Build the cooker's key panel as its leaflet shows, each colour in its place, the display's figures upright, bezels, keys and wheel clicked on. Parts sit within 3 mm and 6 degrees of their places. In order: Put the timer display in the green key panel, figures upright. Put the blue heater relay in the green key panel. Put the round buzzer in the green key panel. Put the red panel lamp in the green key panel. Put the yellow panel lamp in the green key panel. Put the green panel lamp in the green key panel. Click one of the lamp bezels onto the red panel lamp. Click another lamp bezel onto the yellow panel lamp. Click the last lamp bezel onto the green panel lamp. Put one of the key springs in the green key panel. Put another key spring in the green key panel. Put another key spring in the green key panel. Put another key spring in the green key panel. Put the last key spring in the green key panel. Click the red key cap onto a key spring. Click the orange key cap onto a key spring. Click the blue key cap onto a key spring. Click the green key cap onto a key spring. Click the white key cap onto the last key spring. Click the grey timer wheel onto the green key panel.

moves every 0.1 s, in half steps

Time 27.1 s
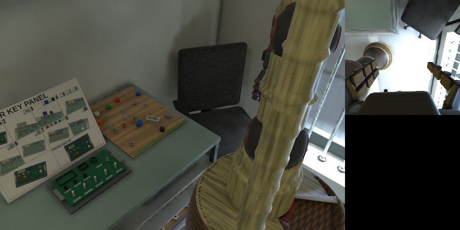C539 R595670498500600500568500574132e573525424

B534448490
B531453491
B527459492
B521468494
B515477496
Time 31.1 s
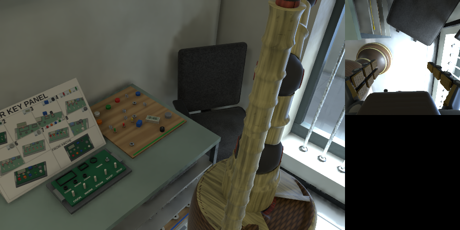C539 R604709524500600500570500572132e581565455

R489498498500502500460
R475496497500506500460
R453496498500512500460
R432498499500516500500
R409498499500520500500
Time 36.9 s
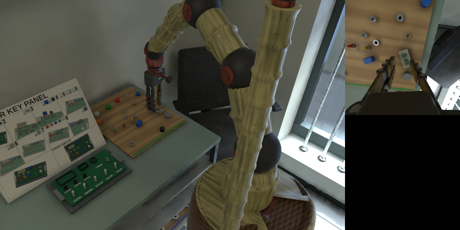C539 R486721543500600499554501584043e525584472

R503496510500470500500
R503496508503476500500
R502496506503480500500
R502496503500486500500
R501496502500492500500
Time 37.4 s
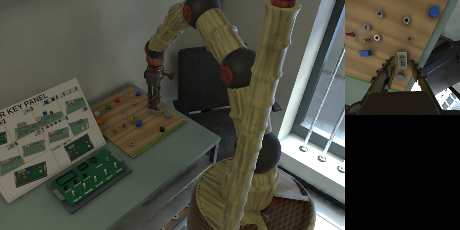C539 R486721545500600500535500594043e525584474

hold
hold
hold
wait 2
R500502497
R500508497
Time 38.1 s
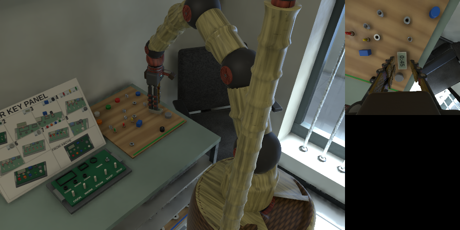C539 R486721545500600500534500594043e525584474

R500514497
R500518497
R500518497
R500514497
R502508499
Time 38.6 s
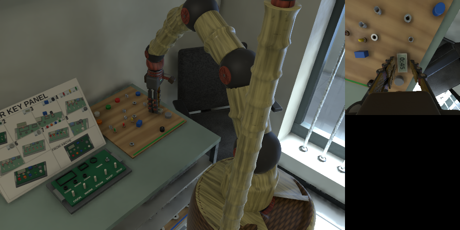C539 R486726545500600500534500594043e524587475

R502504499
hold
hold
R500496497500500500482
hold
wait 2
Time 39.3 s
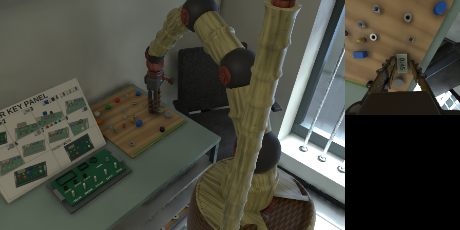C539 R486727545500600500534500594040e524588476

hold
hold
hold
hold
R500496497500500500495
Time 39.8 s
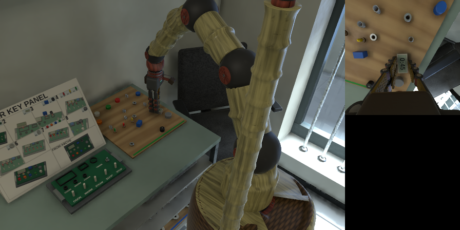C539 R486727545500600500534500594029e524588476

hold
hold
R500488497
R500478497
R499464496
R494454489500498500500
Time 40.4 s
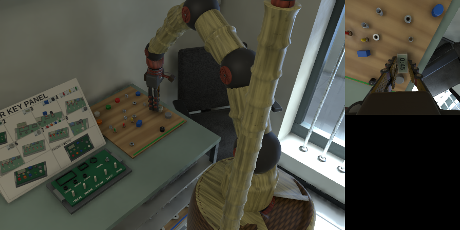C539 R486724545500600500534500594029e525586474

R485452477500494500500
R472460461500488500500
R458470442500482500500
R446478426500478500500
R440488418500476500500
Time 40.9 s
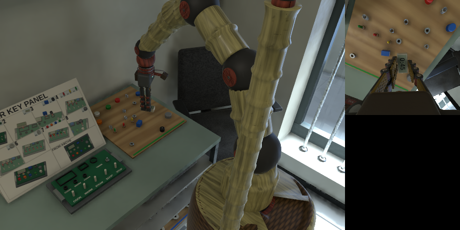C539 R475715531500600501519499598029e522578465

R437494414498474501500
R437496414498474501500
R439496413498474501500
R439496413498474501500
R440496415498474501500
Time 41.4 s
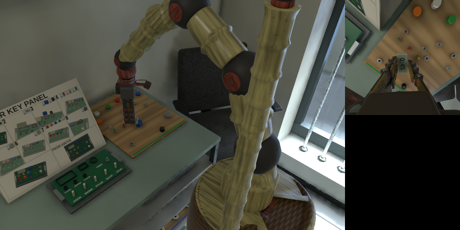C539 R458714508500600500495500600029e515575453

R439496416498474501500
R439498416498474501500
R440498415498474501500
R440498415498474501500
R440496415498472501500
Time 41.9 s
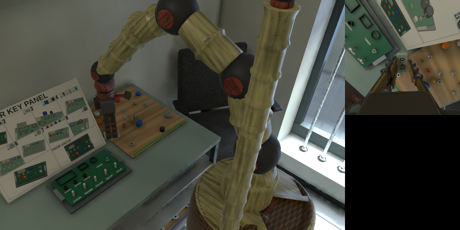C539 R441714486500600500471500596029e507574443

R440496418498472501500
R440496418498474501500
R439496416498474501500
R439496416498474501500
R441496416498474501500
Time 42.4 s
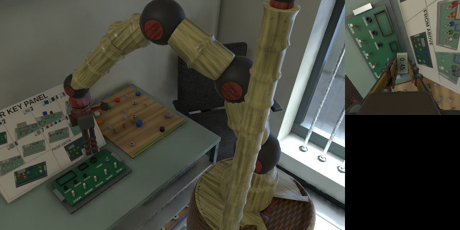C539 R424714463500600500448500586029e498576432

R441496416498474501500
R441496419500476503500
R448496429500478503500
R456498438498480501500
R466502453498484501500
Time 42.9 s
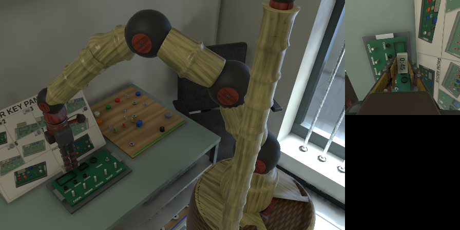C539 R409715444500600500432500573029e490579423

R475506464498488501500
R486514478
R493518488501496502500
R499516496
R503508498500500500500
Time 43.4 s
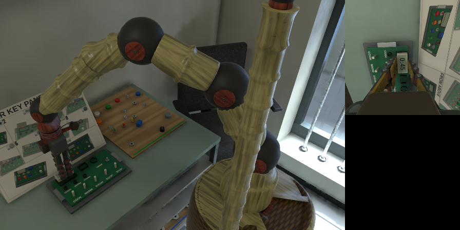C539 R406719439500600500428499570029e486583421

R504502499
hold
R503496500
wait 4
R504496502
hold
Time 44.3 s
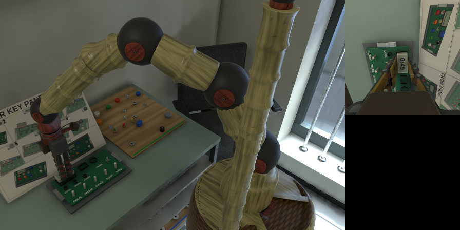C539 R406720439500600500429500570029e486583421

hold
hold
R504498499
R506500498
R506502498
R504504499
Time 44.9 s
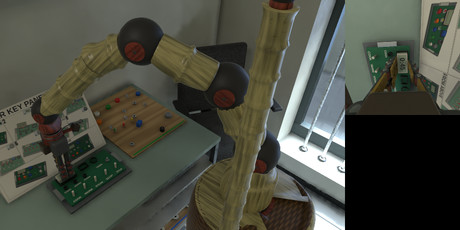C539 R407720439500600500429500570029e486583421

R503506500
R503506500
R503504500
R503502500
hold
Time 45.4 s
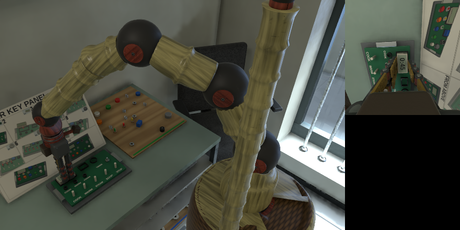C539 R407723439500600500429500570029e485584421

hold
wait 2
R503500500
hold
R503500500500498500510
R502498499500498500508
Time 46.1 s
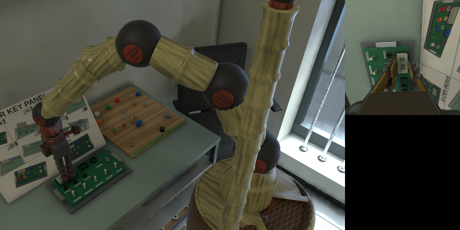C539 R407723439500600500428500569029e485585421

hold
hold
hold
hold
R503494500
R503488500
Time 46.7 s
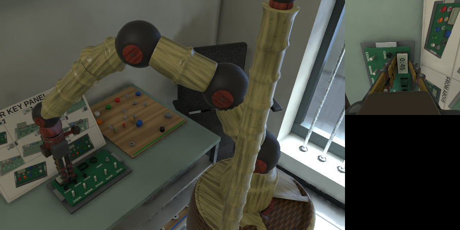C539 R407724439500600500428500569037e485585421

R504480502500500500504
R505470504500502500500
R508468507500504503500
R519472521500510503500
R532482536500516500500
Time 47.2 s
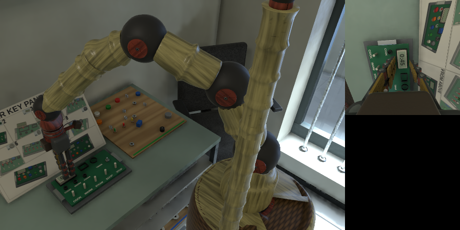C539 R408718440499600500430499571040e488581422

R544490557499524498500
R556496573499530498500
R562496581500534500500
R566494583502534499500
R569496583502536499500
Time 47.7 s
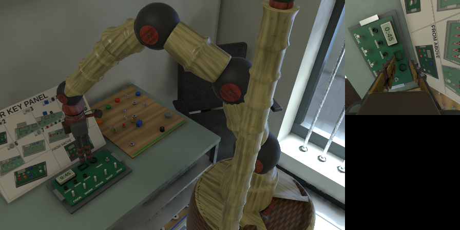C539 R423717460499600499453500588041e496577431

R567498585502536499500
R567498585502536499500
R566496583502536499500
R566496583500536500500
R567496585500536500500
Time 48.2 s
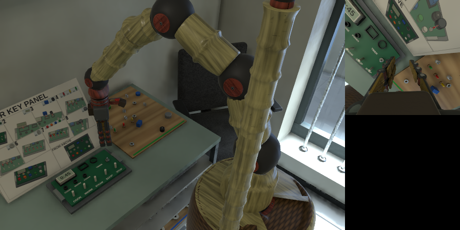C539 R438717480499600499481500598041e505575441

R567496585502536499500
R565496586502536499500
R564498584502536499500
R566500583502534499500
R561504577502532499500
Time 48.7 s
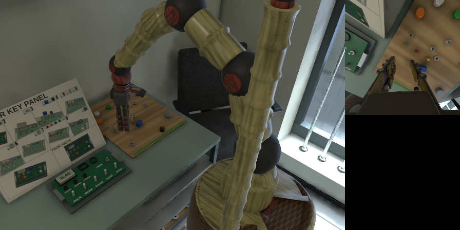C539 R457717506499600499518501598041e513576452

R554510567502528499500
R543514553502524499500
R534514542502518499500
R523508527502512499500
R513500517502508499500
